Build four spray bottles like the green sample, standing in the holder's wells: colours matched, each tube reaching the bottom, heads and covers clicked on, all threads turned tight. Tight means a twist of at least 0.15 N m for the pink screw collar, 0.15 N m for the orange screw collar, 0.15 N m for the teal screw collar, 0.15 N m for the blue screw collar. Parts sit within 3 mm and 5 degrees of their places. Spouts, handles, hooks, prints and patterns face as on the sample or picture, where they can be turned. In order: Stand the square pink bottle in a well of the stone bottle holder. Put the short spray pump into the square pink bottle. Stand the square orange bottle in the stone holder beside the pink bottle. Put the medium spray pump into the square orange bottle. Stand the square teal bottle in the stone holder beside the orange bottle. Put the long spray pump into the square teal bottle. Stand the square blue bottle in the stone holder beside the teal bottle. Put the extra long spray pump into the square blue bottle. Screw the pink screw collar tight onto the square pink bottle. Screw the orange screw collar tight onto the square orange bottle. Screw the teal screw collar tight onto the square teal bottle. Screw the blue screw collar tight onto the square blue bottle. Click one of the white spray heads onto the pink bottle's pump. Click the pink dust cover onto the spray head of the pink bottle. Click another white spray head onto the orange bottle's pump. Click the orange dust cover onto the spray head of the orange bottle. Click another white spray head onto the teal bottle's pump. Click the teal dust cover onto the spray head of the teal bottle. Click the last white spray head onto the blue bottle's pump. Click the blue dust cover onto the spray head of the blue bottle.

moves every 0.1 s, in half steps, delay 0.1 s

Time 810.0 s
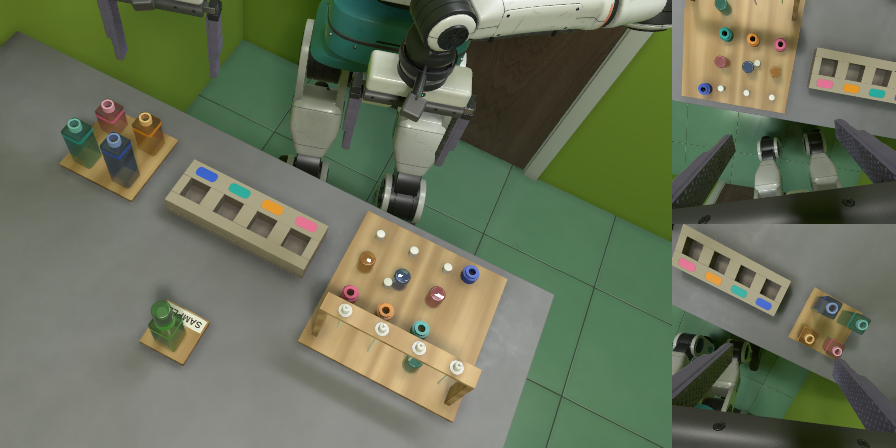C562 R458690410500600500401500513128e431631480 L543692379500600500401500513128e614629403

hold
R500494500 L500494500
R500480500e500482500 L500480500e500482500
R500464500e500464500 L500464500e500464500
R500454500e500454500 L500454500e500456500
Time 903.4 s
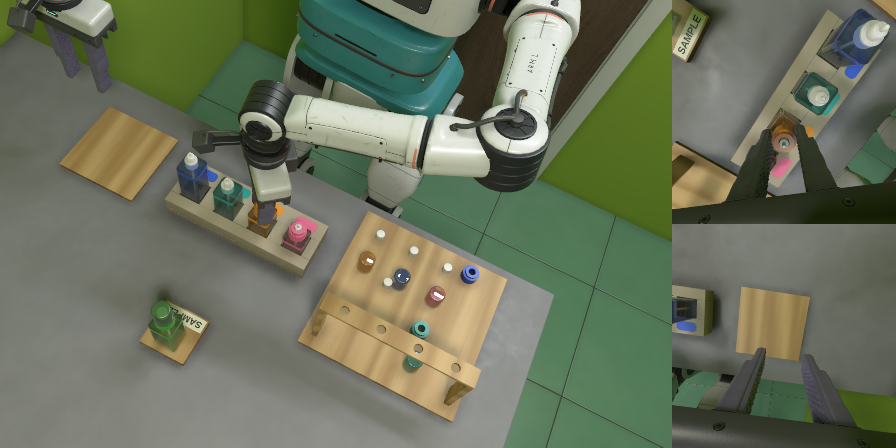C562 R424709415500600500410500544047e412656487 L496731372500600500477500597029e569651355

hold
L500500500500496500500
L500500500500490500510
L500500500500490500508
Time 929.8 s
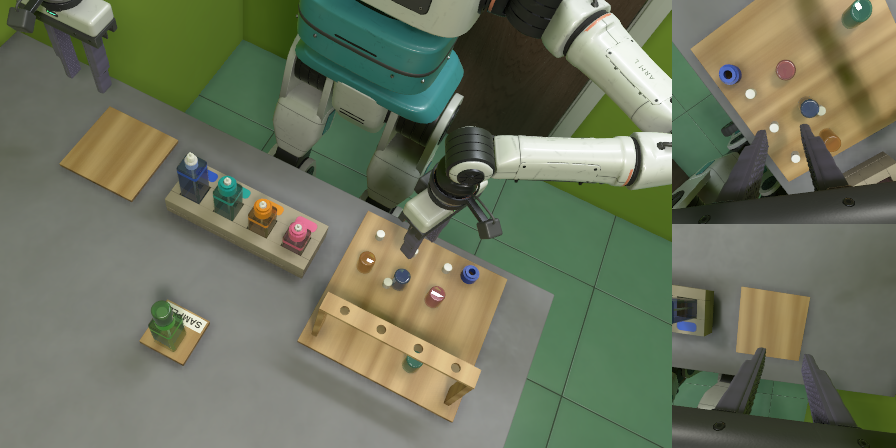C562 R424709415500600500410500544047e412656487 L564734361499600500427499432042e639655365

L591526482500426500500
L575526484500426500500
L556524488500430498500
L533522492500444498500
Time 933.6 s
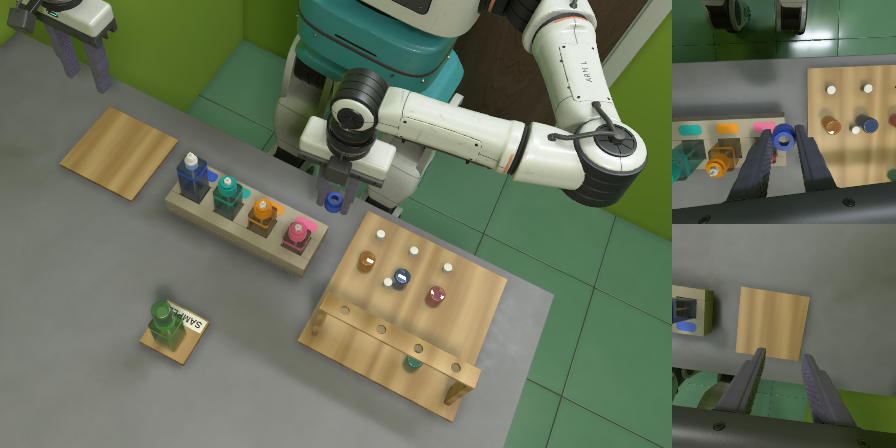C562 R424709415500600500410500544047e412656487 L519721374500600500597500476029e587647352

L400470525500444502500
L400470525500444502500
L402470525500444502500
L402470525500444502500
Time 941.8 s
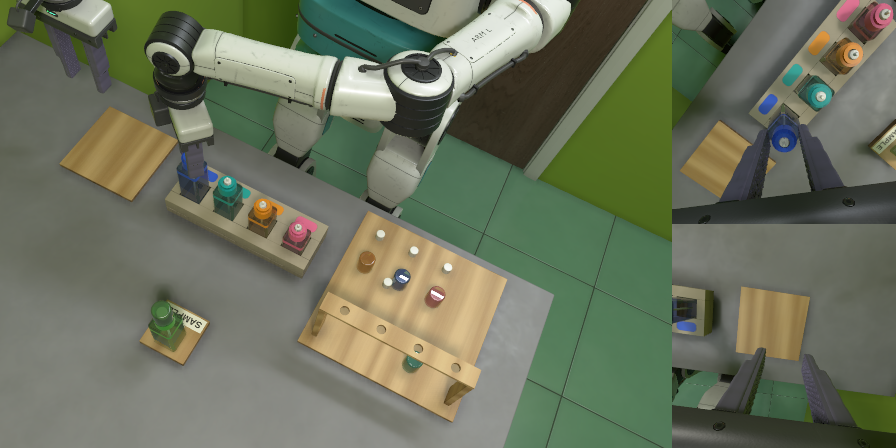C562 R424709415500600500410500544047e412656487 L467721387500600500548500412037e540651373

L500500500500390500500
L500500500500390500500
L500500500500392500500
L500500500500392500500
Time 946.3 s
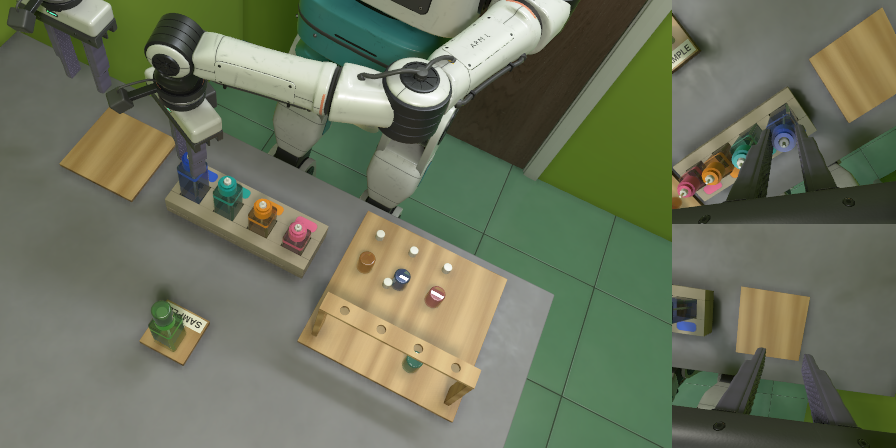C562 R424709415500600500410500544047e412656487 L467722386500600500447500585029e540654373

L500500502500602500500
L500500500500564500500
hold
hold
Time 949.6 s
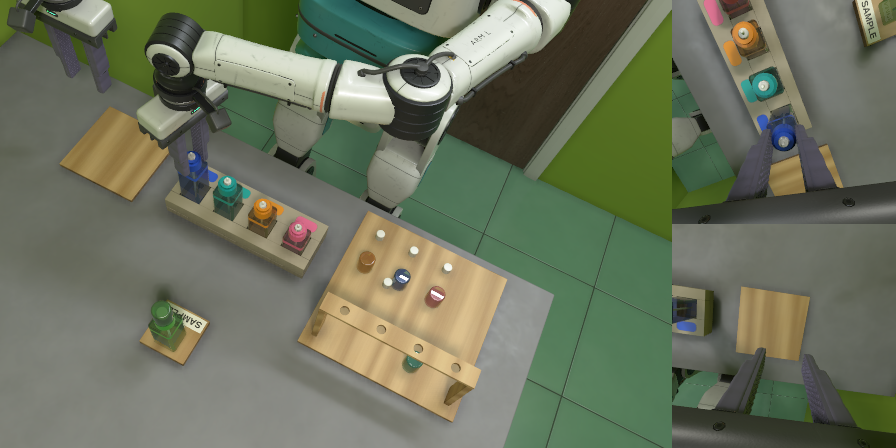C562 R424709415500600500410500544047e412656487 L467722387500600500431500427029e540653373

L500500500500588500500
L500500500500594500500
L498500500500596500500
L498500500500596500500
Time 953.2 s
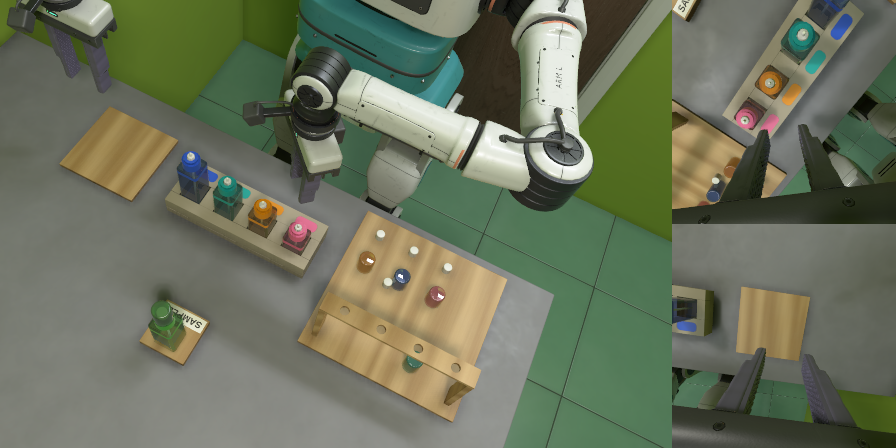C562 R424709415500600500410500544047e412656487 L514723378499600500469500595028e582655352

L591550484
L591550484
L589550486
L584548487
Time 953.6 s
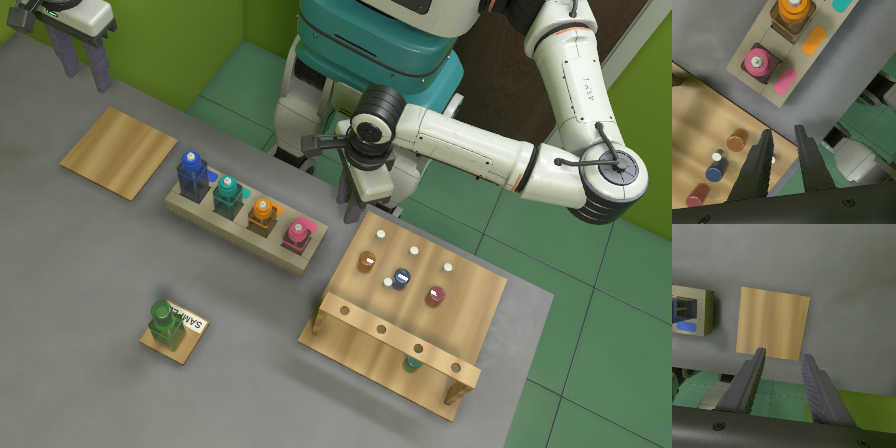C562 R424709415500600500410500544047e412656487 L537736375499600500469499595028e608662352

L568544489e570508518
L552538491
L531528494
L514520498
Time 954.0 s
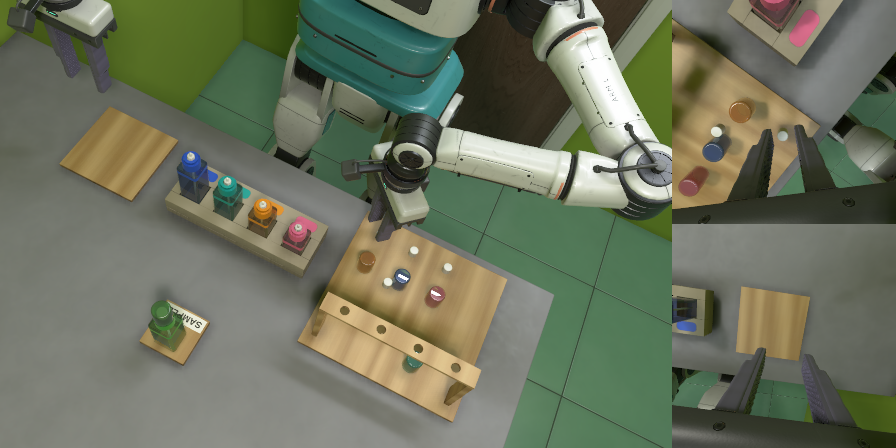C562 R424709415500600500410500544047e412656487 L548744373499600500469499595028e619663355

L504510499
hold
hold
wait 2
L500512500
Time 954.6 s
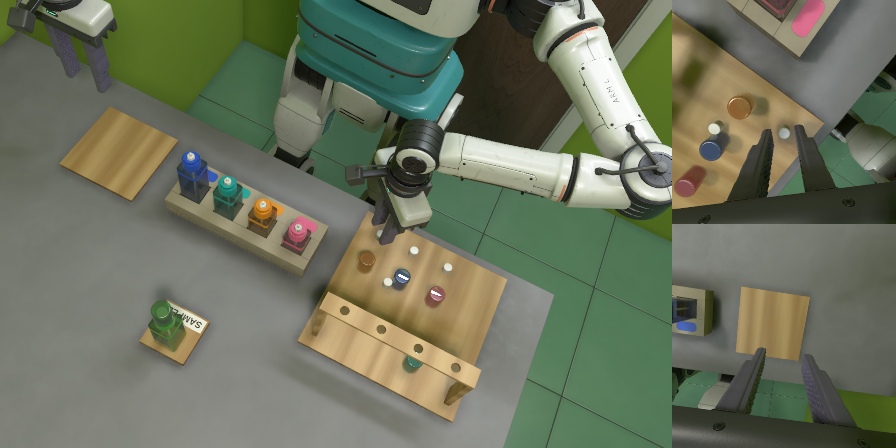C562 R424709415500600500410500544047e412656487 L549746373500600500469500595028e621664355

L502522500
L502524500
L500518500498500500472
L500510502
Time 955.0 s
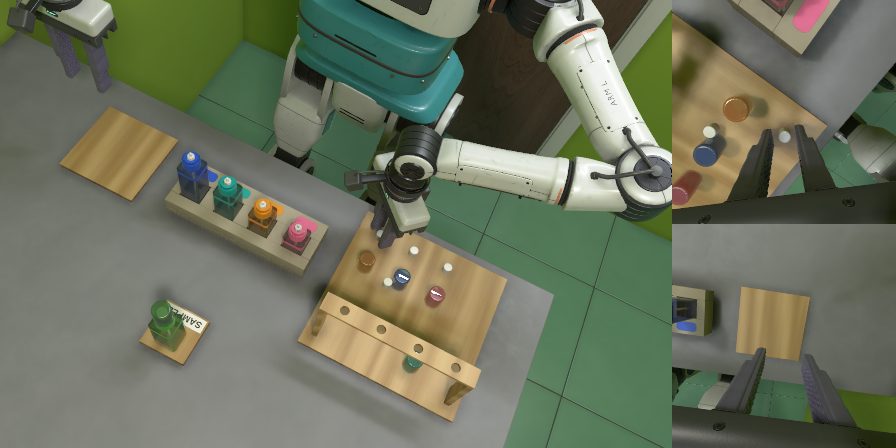C562 R424709415500600500410500544047e412656487 L549750373500600500469500595028e621667356

L500504502500500500500
L500500500
hold
hold
L498498500
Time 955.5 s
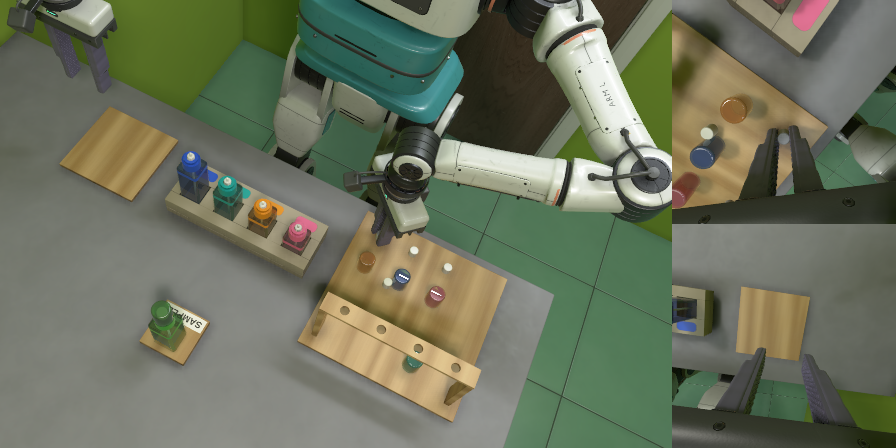C562 R424709415500600500410500544047e412656487 L549751373500600500469500595015e621667356

L496488499500498500500
L490474497500490500500
L475454494500470500500
L455440490500450500500
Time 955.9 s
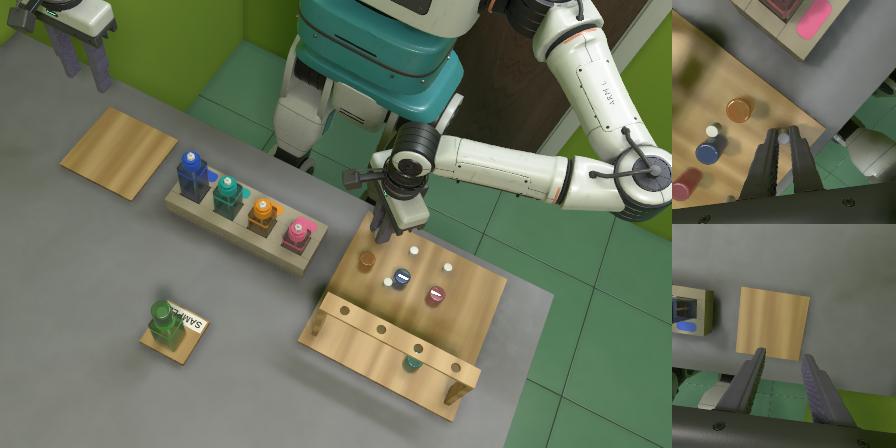C562 R424709415500600500410500544047e412656487 L548746372500600500463500593015e620666355

L437436485500434500500
L427438484502426500500
L424438483502422500500e425470486
L424438481500422500500
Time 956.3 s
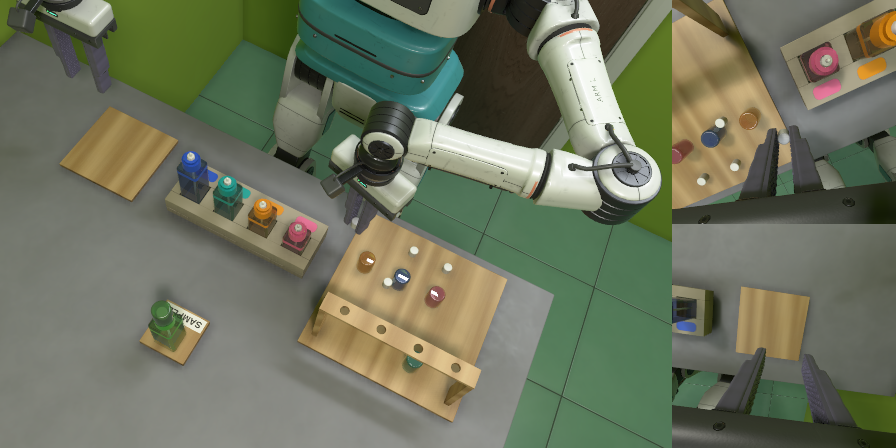C562 R424709415500600500410500544047e412656487 L533732369500600500422500563015e608662352

L424440481498422500500
L429446484500422500500
L439458486500422502500
L451472489500426502500
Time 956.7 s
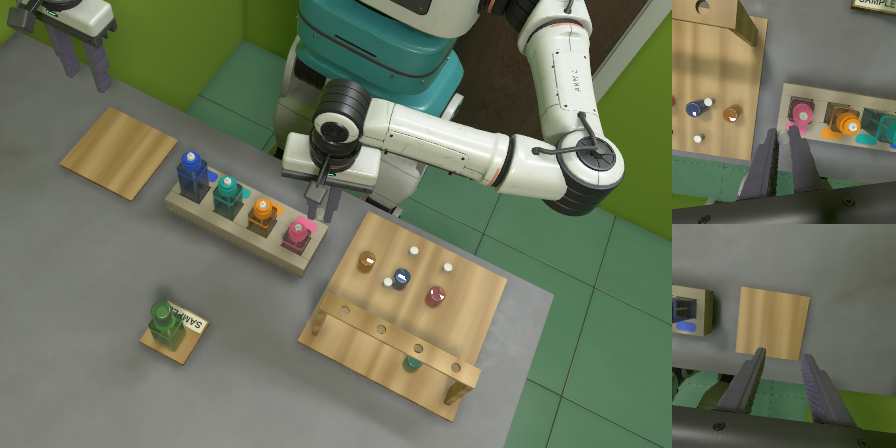C562 R424709415500600500410500544047e412656487 L516719366500600500400500500015e589654351

L469490492498442502500
L482506496498462500500
L494508499500480500500
hold
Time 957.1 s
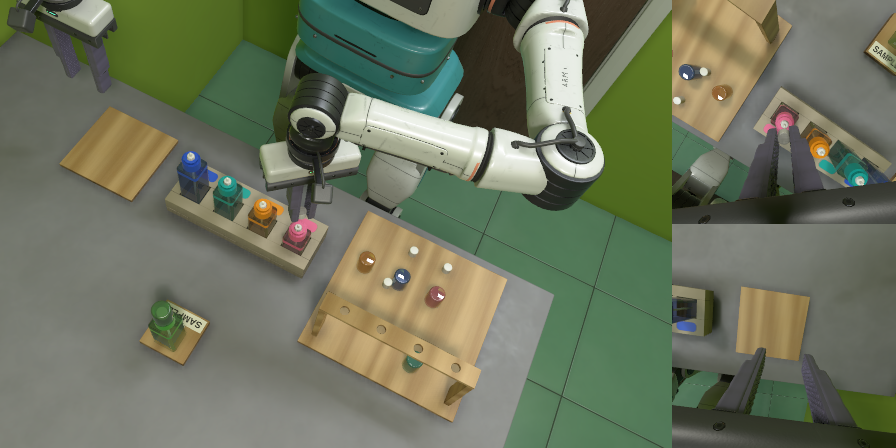C562 R424709415500600500410500544047e412656487 L511718365501600500405500470015e585653351

hold
hold
hold
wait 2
L498510500
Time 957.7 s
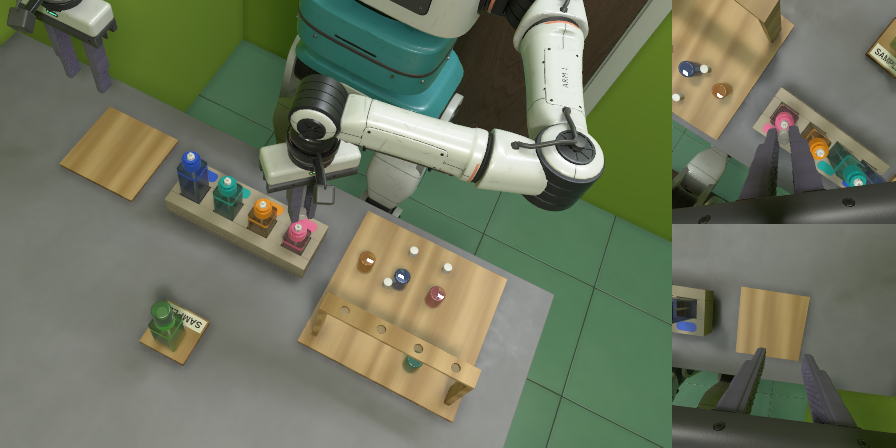C562 R424709415500600500410500544047e412656487 L511718365500600500405500469015e585654351

L498520500
L498530500
L500532500
L500528500
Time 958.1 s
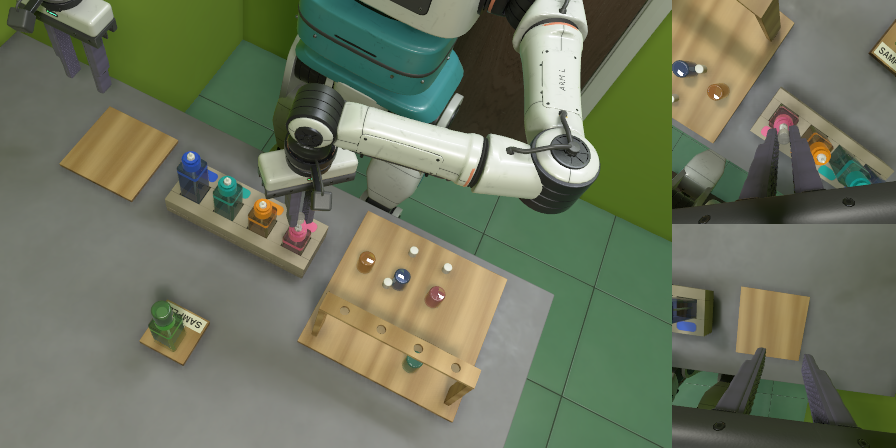C562 R424709415500600500410500544047e412656487 L511723365500600500405500469015e585656351

L500522500
L500516500
L500512500
L500510500
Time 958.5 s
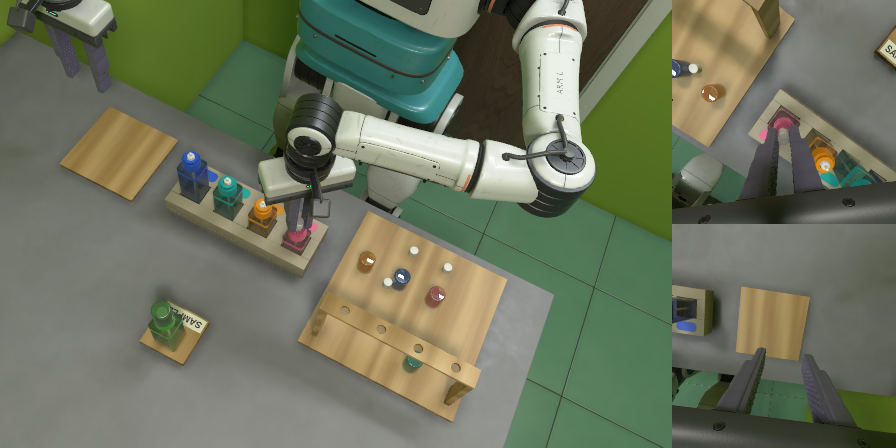C562 R424709415500600500410500544047e412656487 L511727365500600500405500469015e585658351

hold
hold
L500512500
L500516500
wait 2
L500508498
L502500498
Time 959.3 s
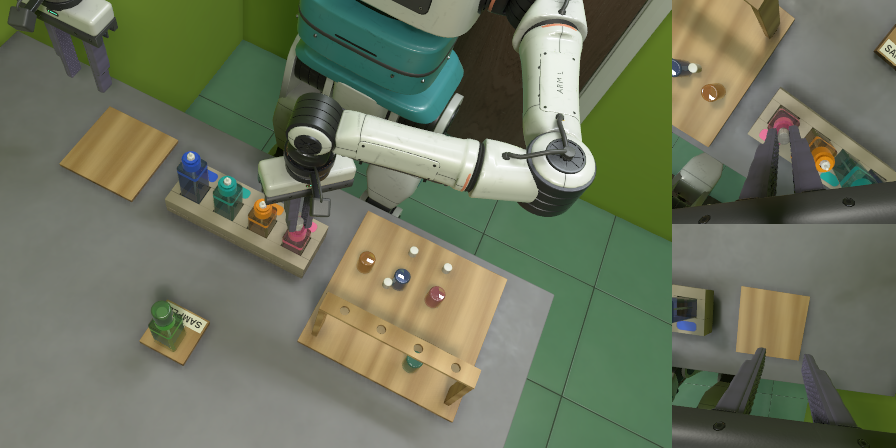C562 R424709415500600500410500544047e412656487 L511727365500600500405500469015e585658351

L503498492
L504496488
L504498486
L504498486
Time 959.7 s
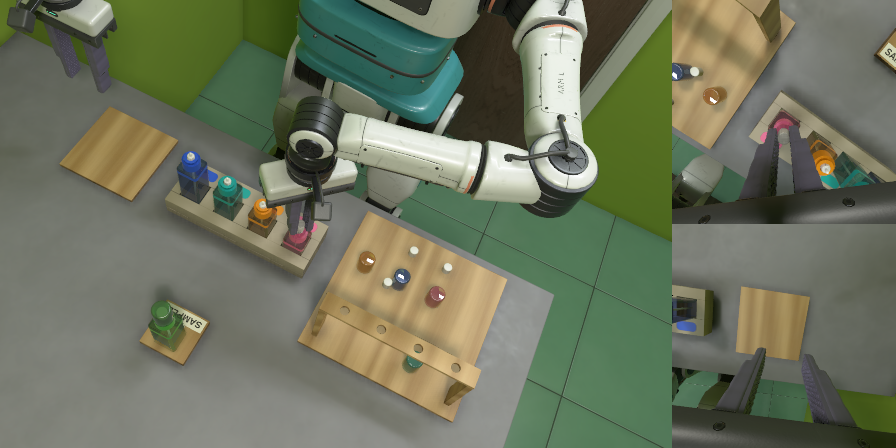C562 R424709415500600500410500544047e412656487 L511727363500600500405500469015e586658351

L503494490
L503488496
L499482504
L497476510
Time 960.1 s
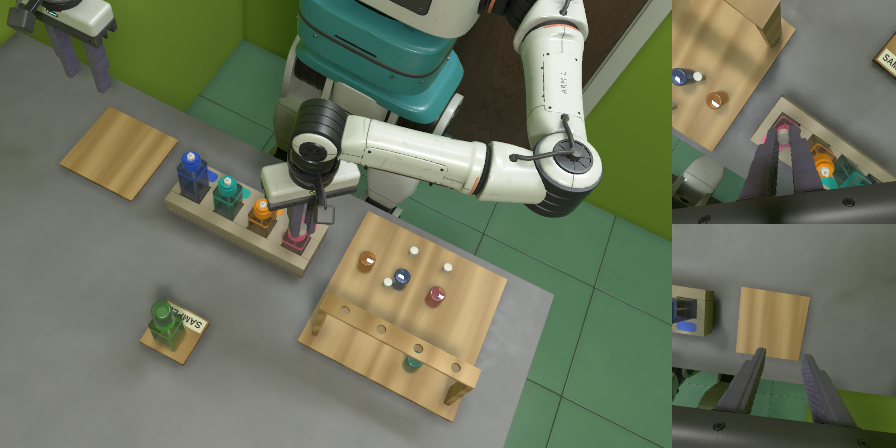C562 R424709415500600500410500544047e412656487 L512725361500600500405500469015e586657351

L494474513
L494476513
L497482510
L499488506
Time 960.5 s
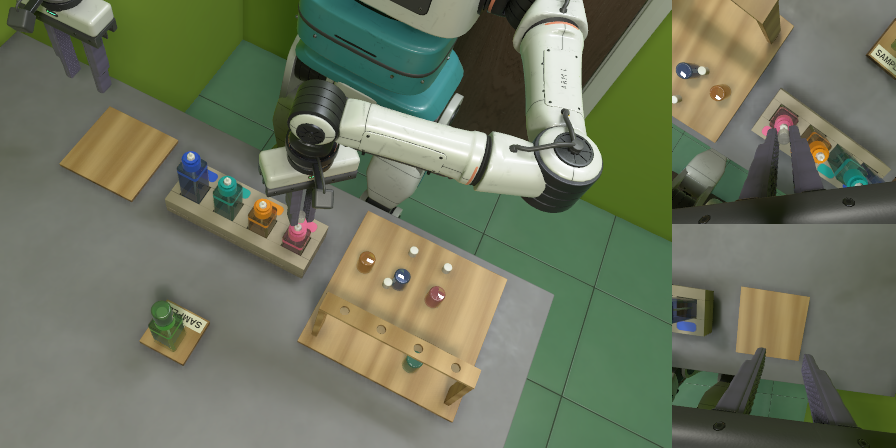C562 R424709415500600500410500544047e412656487 L511719364500600500405500469015e585655351

hold
hold
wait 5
L500510500
L500520500
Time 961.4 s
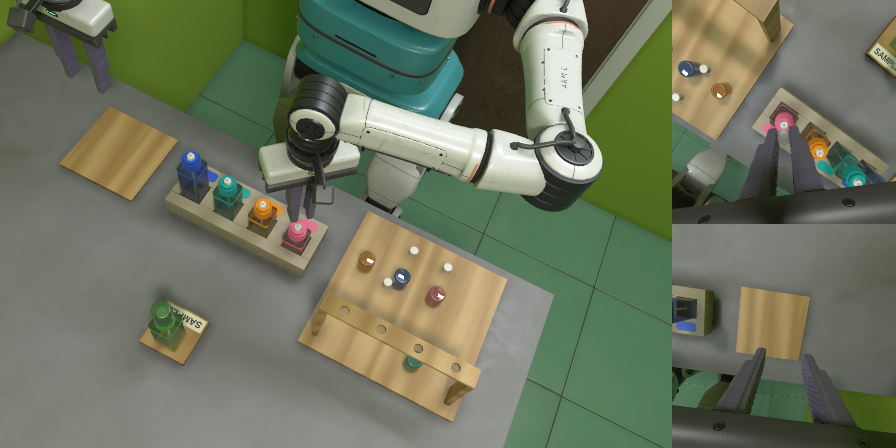C562 R424709415500600500410500544047e412656487 L511719365500600500405500469015e585654351

L500528500
L500532500
L500530500
L500522500
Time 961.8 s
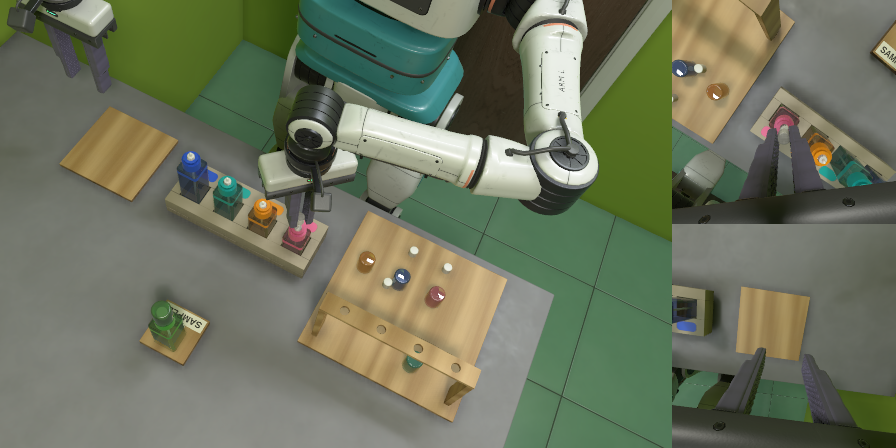C562 R424709415500600500410500544047e412656487 L511725365500600500405500469015e585658351

L500516500
L500512500e500500500
L500510500e500500500
Le500502500
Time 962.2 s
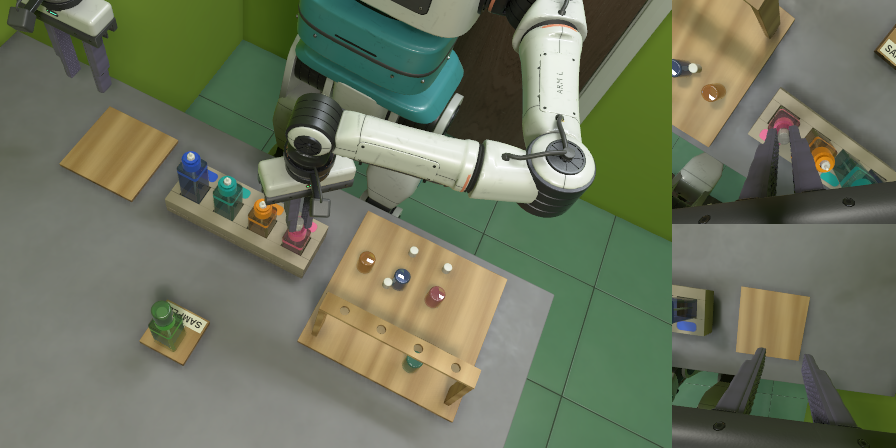C562 R424709415500600500410500544047e412656487 L511727365500600500405500469015e585658351

hold
hold
L500512500
L500516500
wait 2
L500508500
L500500498
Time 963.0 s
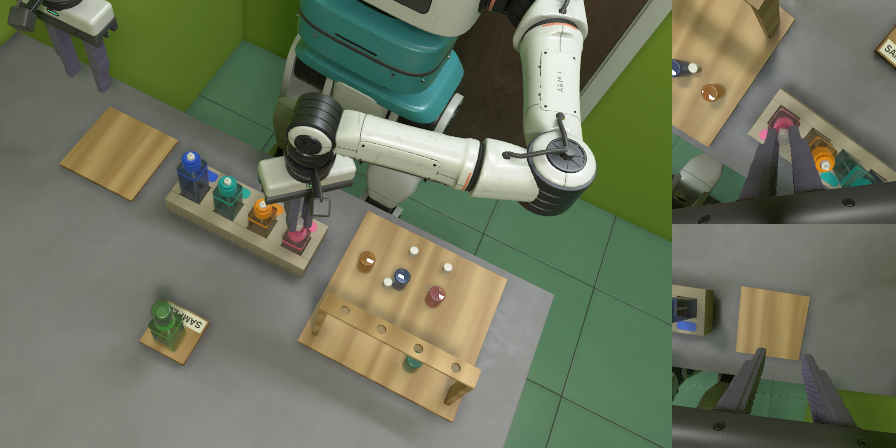C562 R424709415500600500410500544047e412656487 L511727365500600500405500469015e585658351

L503498494
L504496488
L504496486
L504498486
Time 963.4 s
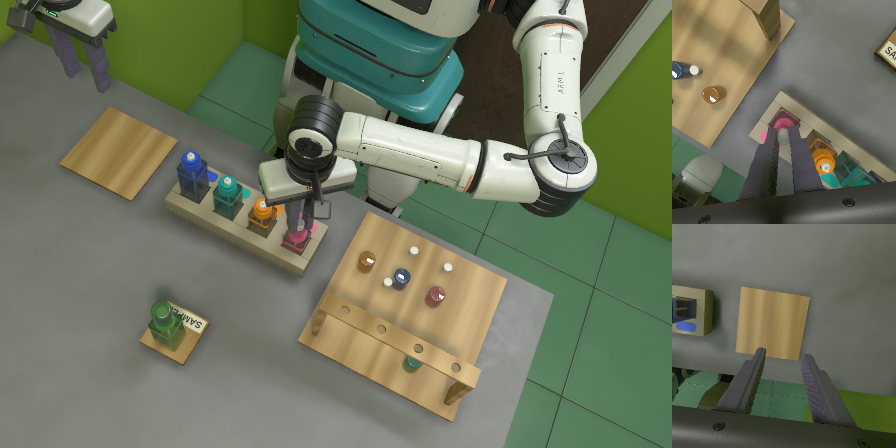C562 R424709415500600500410500544047e412656487 L511727363500600500405500469015e585658351

L503494490
L501490496
L497482506
L496476512
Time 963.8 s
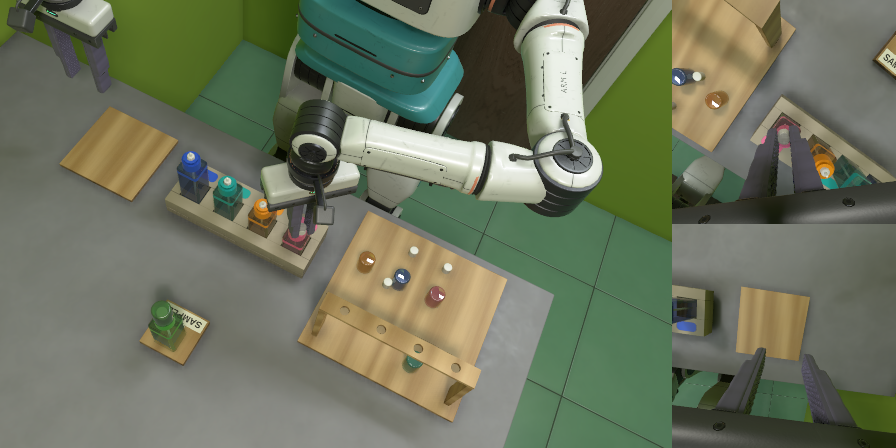C562 R424709415500600500410500544047e412656487 L512725362500600500405500469015e586656351

L496474514
L496476514
L497482510
L499488504
